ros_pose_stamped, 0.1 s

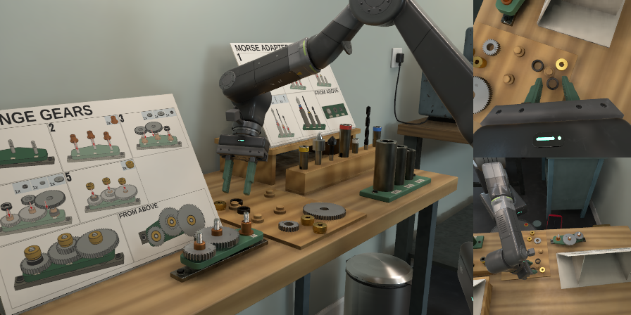R 650 -104 38, 3 49 -87, 100 -8 -1, 39. Camera 374 917 365, 25 -94 -23, -97 -26 0
pose: {position: {x: 0.6501, y: -0.1043, z: 0.0382}, orientation: {x: -0.709, y: -0.657, z: -0.186, w: 0.176}}
gripper: {position: 0.0395}

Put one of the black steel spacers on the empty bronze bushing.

pose: {position: {x: 0.6503, y: -0.1032, z: 0.0253}, orientation: {x: -0.705, y: -0.660, z: -0.189, w: 0.175}}
